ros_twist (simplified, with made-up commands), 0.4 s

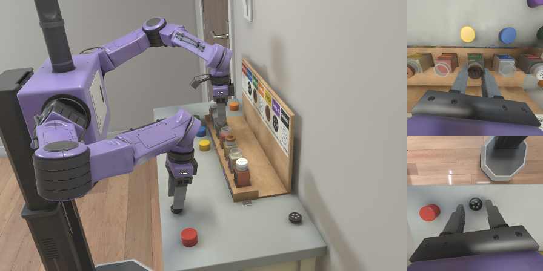R 330 -288 48, -19 -3 -98, -18 98 0, 48. L 521 56 111, 0 0 -100, 16 99 0, 32. Base. Camera 340 -1089 660, 9 88 -47, 99 -13 -7

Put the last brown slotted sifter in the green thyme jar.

right_twist: {linear: {x: 0.001, y: -0.001, z: -0.043}, angular: {x: 0.00, y: 0.00, z: 0.00}}
right_gripper: {position: 0.048}
left_twist: {linear: {x: 0.000, y: 0.000, z: 0.000}, angular: {x: 0.00, y: 0.00, z: 0.00}}
left_gripper: {position: 0.000}
cmd_vel: {linear: {x: 0.000, y: 0.000}, angular: {z: 0.000}}
